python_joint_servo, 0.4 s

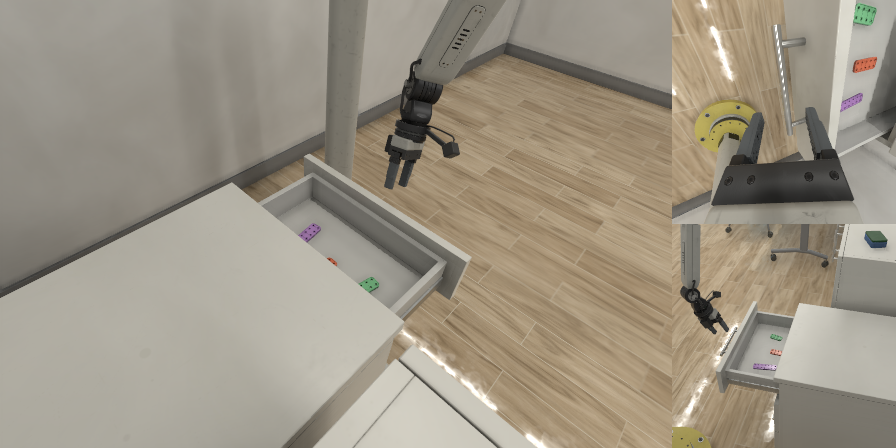R joints -40 99 101 38 -38 139, 347 107 86, 38 -17 -91, 65 -65 40, 48. Camera 964 -46 575, -71 4 -71, 1 100 5
arm.servo_j([-0.705, 1.735, 1.759, 0.669, -0.660, 2.435])
arm.gripper.move(0.048)

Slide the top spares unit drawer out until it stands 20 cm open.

arm.servo_j([-0.770, 1.643, 1.886, 0.681, -0.672, 2.498])
arm.gripper.move(0.068)
